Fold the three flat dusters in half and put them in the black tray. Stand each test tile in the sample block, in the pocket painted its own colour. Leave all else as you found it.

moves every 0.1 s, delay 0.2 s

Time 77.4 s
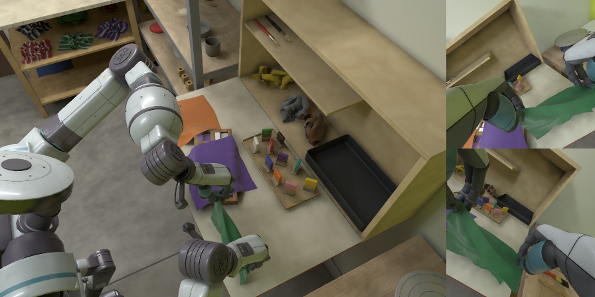C552 R509731328500600500590500543000t524566650i530584653m506572653e464726215 L489719372499600500410499457000t524440648i530421654m506418652e423678467

R524523511e507505508 L522521511
R525524512 L523522511
R526524512 L523522512
R525524512 L523523512
R525523512 L524522512
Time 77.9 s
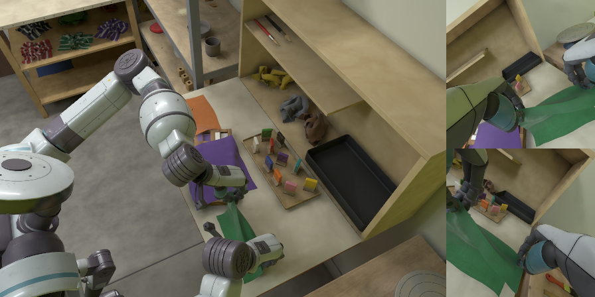C552 R520742334500600500590500543000t524566650i530584653m506572653e468729218 L499729377499600500410499457000t524440648i530421654m506418652e425685469

R524522512 L524522512e504513501
R522521510 L523522511e503512502
R519519509 L523521511e503512502
R516516507 L521521511
R513513506 L520520510
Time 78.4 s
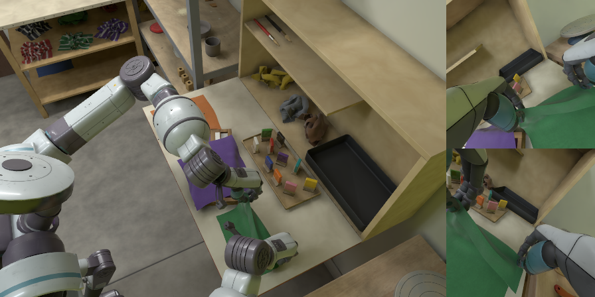C552 R532753339500600500590500543000t524566650i530584653m506572653e473734224 L511740382499600500410499457000t524440648i530421654m506418652e427692470

R510511505 L518519509e506520500
R508509504 L518518509e506520501
R507508503500501500500 L518518509
R506505502 L518517509
R505505502 L516516508
